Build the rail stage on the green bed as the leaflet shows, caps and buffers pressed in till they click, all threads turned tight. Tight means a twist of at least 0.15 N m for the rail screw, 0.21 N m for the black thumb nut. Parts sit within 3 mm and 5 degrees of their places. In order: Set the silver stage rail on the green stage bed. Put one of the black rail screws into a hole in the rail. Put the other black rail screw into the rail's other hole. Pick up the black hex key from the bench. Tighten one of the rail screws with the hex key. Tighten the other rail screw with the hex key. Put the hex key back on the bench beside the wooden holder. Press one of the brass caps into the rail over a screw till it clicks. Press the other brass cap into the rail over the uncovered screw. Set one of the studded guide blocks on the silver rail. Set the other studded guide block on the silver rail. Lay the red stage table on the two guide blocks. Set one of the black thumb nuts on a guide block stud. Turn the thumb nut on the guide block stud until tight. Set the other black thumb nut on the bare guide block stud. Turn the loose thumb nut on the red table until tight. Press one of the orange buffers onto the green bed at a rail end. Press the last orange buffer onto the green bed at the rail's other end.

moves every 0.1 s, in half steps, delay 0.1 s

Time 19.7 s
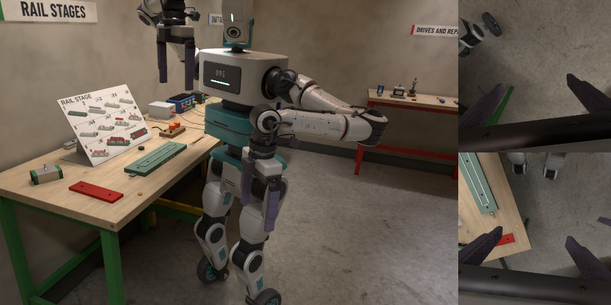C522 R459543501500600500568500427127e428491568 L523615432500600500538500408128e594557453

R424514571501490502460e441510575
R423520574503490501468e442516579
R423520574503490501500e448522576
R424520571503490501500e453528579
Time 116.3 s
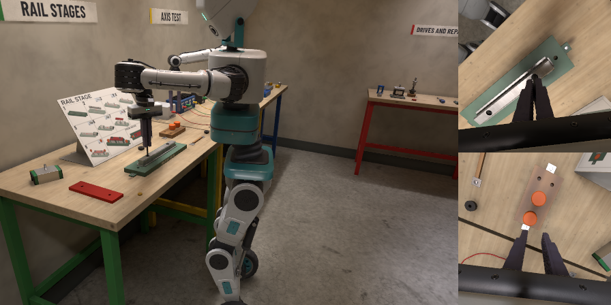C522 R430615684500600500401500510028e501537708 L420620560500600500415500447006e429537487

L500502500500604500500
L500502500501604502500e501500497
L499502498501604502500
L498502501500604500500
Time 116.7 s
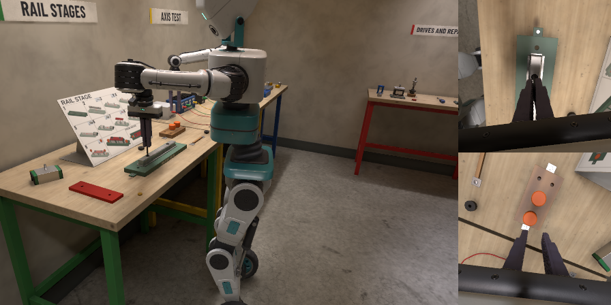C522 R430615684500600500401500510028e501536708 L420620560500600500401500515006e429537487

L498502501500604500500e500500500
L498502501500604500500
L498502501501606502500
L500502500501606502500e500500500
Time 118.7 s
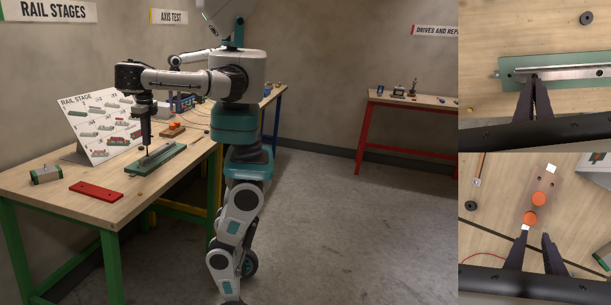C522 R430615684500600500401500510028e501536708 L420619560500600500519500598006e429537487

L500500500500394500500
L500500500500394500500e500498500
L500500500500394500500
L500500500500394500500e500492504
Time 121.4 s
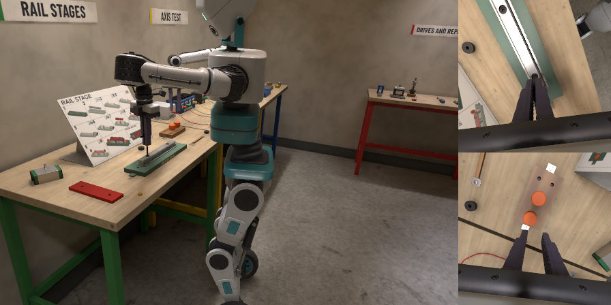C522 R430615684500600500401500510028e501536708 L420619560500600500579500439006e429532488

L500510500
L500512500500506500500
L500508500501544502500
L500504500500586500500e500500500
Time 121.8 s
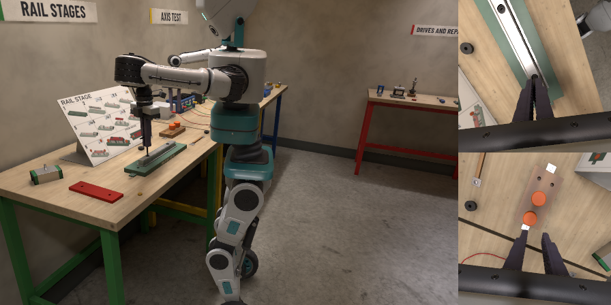C522 R430615684500600500401500510028e501536708 L420620560500600500578500438006e429533488

L500502500500604500500
L500502500500606500500
L500502500500606500500
L500502500500606500500e499502503
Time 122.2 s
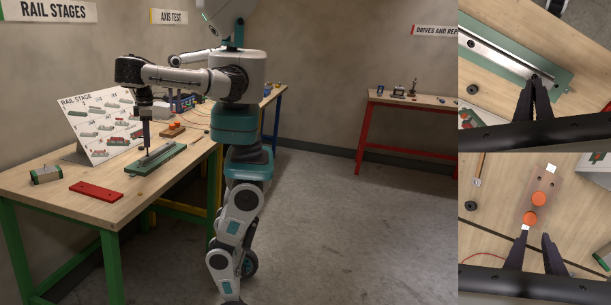C522 R430615684500600500401500510028e501537708 L420620560500600500518500402006e429534488

L500502500500606500500
L500502500500606500500
L500502500500608500500e500502500
L500502500500608500500
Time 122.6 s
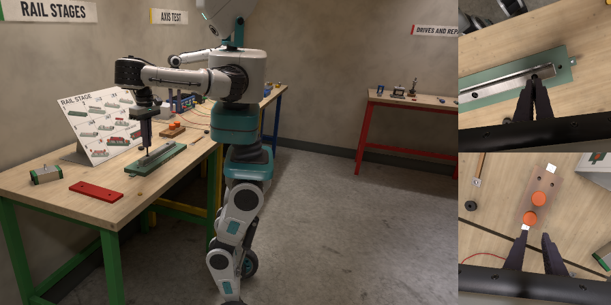C522 R430615684500600500401500510028e501536708 L420620560500600500441500419006e429535488

L500502500500606500500
L498502501500606500500e500500500
L497502499500606500500
L500502500501606502500
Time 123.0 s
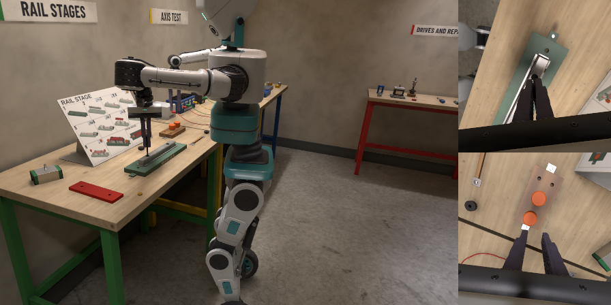C522 R430615684500600500401500510028e501537708 L420621560500600500401500488006e429535488

L500502500501606502500
L498502501500606500500e499500503
L498502501500606500500
L500502500501606502500
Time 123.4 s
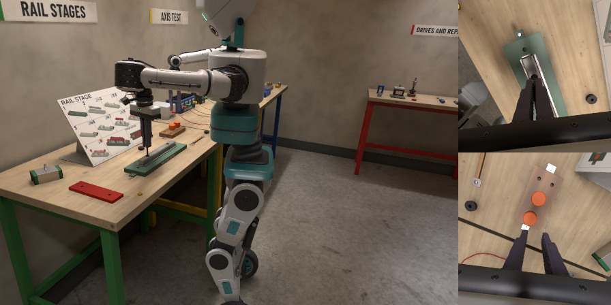C522 R430615684500600500401500510028e501536708 L420621560500600500423500564006e429536488

L499502498501606502500e501502497
L497502499500606500500
L498502501500606500500
L498502501500606500500e499500503
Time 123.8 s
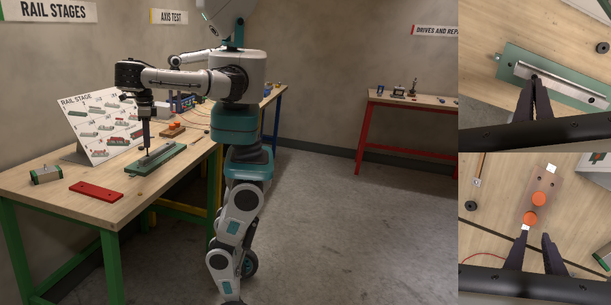C522 R430615684500600500401500510028e501537708 L420621560500600500493500600006e429537488

L498502501501608502500
L498502501501608502500
L498502501500606500500e500502500
L498502501500598500500
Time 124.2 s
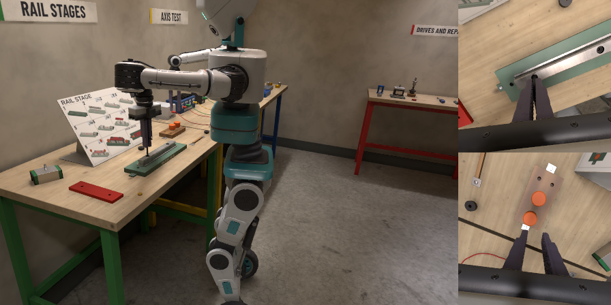C522 R430615684500600500401500510028e501536708 L420621560500600500568500573006e429537488

L500494500500562500500
L500488500501514502500
L498488501501458502500
L498494501500414500500e501488497
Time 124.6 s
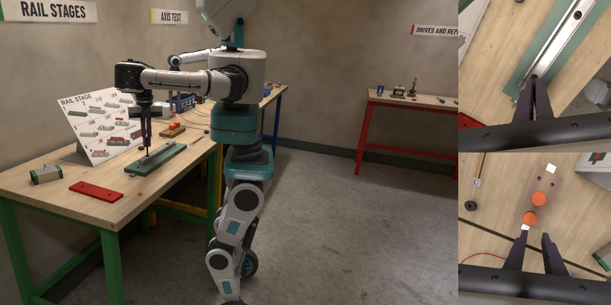C522 R430615684500600500401500510028e501537708 L420620560500600500593500536006e429537487

L500500500502396499500
L500500500500394500500
L502500499500394500500
L500500500500394500500e500494504
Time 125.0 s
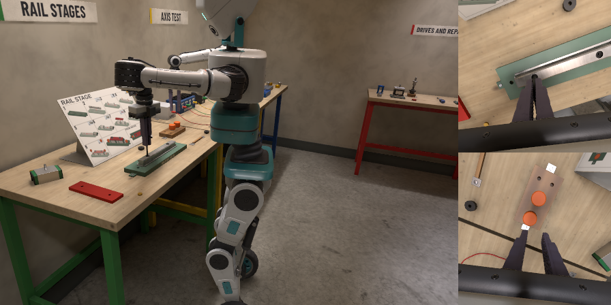C522 R430615684500600500401500510028e501536708 L420619560500600500546500589006e429536487

L500500500500394500500
L500500500500394500500
L500500500500394500500e500494504
L500500500500394500500
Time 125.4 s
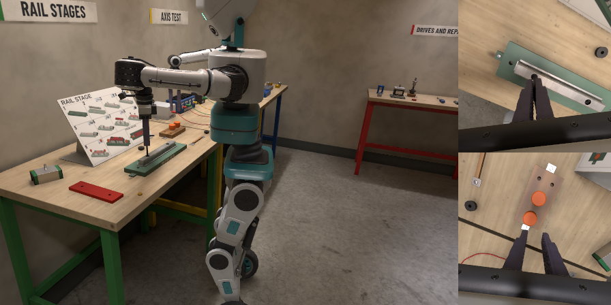C522 R430615684500600500401500510028e501536708 L420619560500600500467500595006e429536487

L500498500500394500500
L500500500500394500500e500496500
L500500500500392500500
L500500500500392500500e501490502
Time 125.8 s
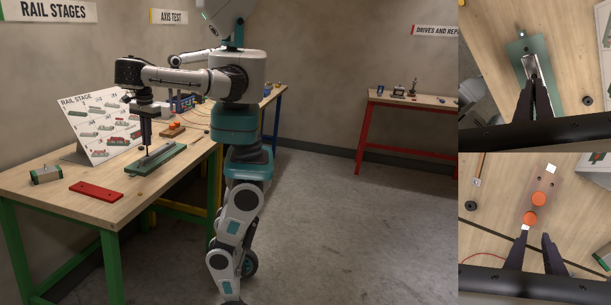C522 R430615684500600500401500510028e501536708 L420619560500600500409500541006e429534488

L500500500500394500500
L500500500500394500500
L500500500500394500500
L500500500500394500500e500492504
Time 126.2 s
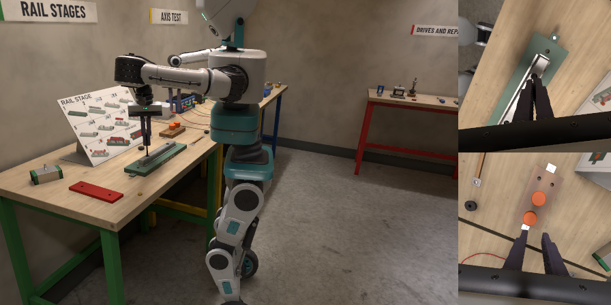C522 R430615684500600500401500510028e501537708 L420619560500600500408499462006e429533488

L500500500502394499500
L500498500502392499500
L500500500500392500500e501492502
L500500500500394500500
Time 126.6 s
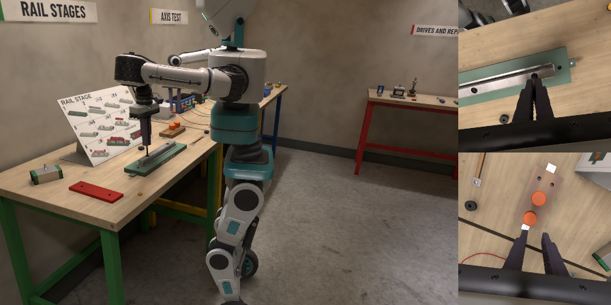C522 R430615684500600500401500510028e501536708 L420619560500600500465500407006e429532488

L500500500500394500500
L500500500500394500500e501492502
L500500500500394500500
L500498500500400500500
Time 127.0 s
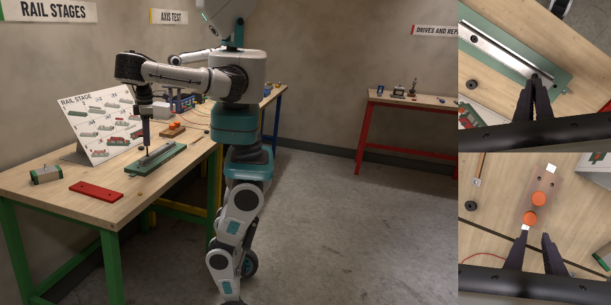C522 R430615684500600500401500510028e501537708 L420619560500600500534500406006e429531489

L500500500500438500500
L500500500
hold
L500500500500500500500
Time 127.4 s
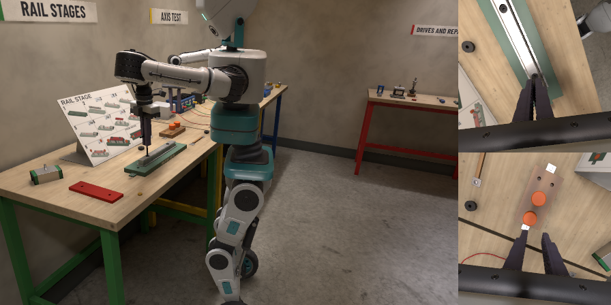C522 R430615684500600500401500510028e501537708 L420619560500600500580500440006e429530489

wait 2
L500504500
L500510500
L500512500500506500500e499500503
L500510500500544500500
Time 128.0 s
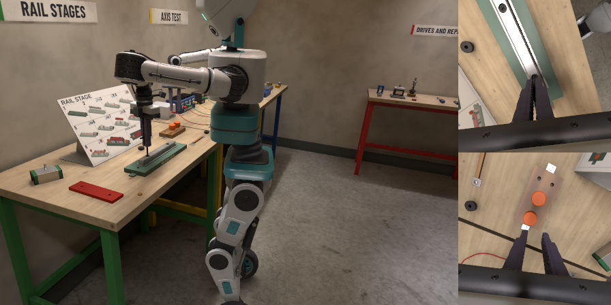C522 R430615684500600500401500510028e501537708 L420620560500600500580500440006e429531489

L500502500500586500500
L500502500500604500500e499504498
L500502500500606500500
L500502500500606500500
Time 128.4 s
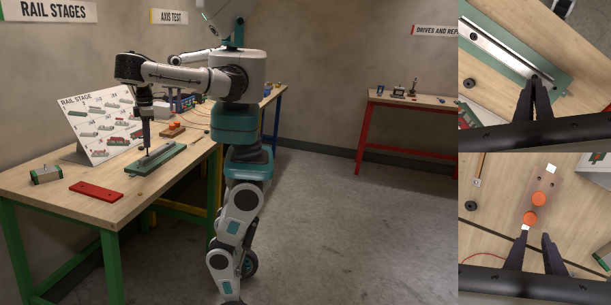C522 R430615684500600500401500510028e501536708 L420621560500600500528500404006e429532489

L500502500500606500500e500504500
L500502500500606500500
L500502500500606500500
L500502500500608500500e500504496
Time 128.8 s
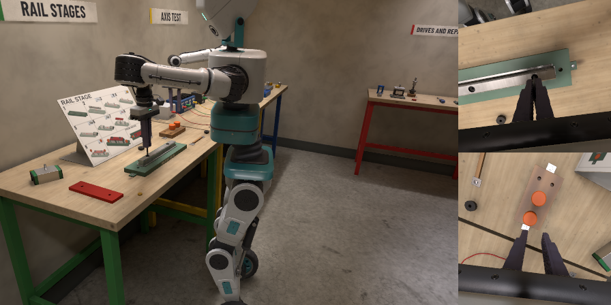C522 R430615684500600500401500510028e501537708 L420621560500600500450500413006e429533489

L500502500500608500500
L500502500500606500500
L500502500500606500500e500500500
L499502498500606500500
